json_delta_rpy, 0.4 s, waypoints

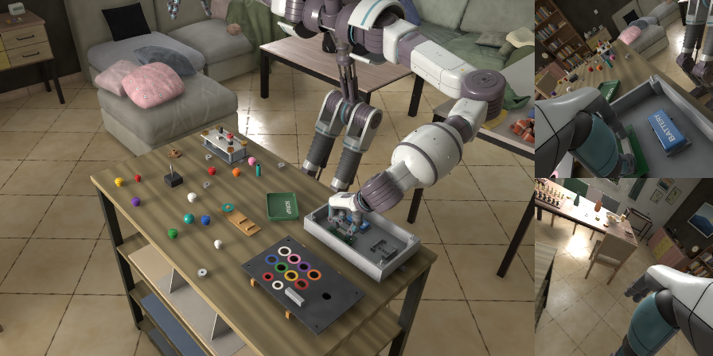R 419 -459 1312, -1 0 -100, 90 -44 -1, 119, tips 21 -14 152, 30 130 154, 6 130 155. L 577 559 941, 0 -1 -100, -5 100 -1, 16, tips 22 -33 153, 23 -82 155, 9 -56 78. Base. Camera 1390 1165 1862, -52 -61 -60, -76 65 0

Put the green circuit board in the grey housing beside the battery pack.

{"right": {"position": {"x": 0.3, "y": 0.2, "z": 0.2}, "thumb": {"thumb_x": 0.0, "thumb_y": 0.1, "thumb_z": 0.0}, "index": {"index_x": 0.0, "index_y": -0.1, "index_z": 0.0}}, "left": {"position": {"x": -0.2, "y": -0.4, "z": -4.5}, "rotation": {"roll": 0.2, "pitch": -0.8, "yaw": 0.0}, "grip": 0.01, "thumb": {"thumb_x": 1.8, "thumb_y": -13.8, "thumb_z": -3.1}, "index": {"index_x": 1.6, "index_y": 12.1, "index_z": -3.0}, "middle": {"middle_x": 0.0, "middle_y": 0.0, "middle_z": -0.1}}, "base": {"forward": -0.1, "left": 0.1, "turn_left": 0.0}}
